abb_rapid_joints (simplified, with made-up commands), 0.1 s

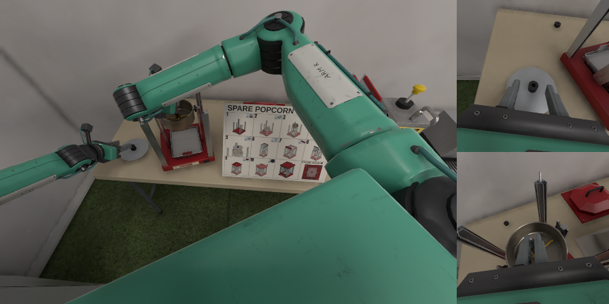R joints 97 11 -108 93 -129 101 122, 677 -64 257, 61 -50 -61, -63 -77 0, 7. L joints 77 43 -109 86 -131 12 37, 737 188 75, 62 -49 -62, -62 -78 -1, 48. Torso joints 637. Base. Head -24 54. Camera 123 -28 678, 53 -24 -81, -41 -91 0
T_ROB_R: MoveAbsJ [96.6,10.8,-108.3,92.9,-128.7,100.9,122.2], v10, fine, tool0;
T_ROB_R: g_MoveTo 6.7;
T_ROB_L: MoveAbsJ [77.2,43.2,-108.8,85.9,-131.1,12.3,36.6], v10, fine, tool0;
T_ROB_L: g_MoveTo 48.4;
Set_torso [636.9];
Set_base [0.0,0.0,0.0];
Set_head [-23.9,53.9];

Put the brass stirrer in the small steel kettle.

T_ROB_R: MoveAbsJ [96.1,10.7,-108.5,92.7,-129.0,100.7,122.4], v30, fine, tool0;
T_ROB_R: g_MoveTo 0.5;
Set_base [-0.1,0.0,0.0];
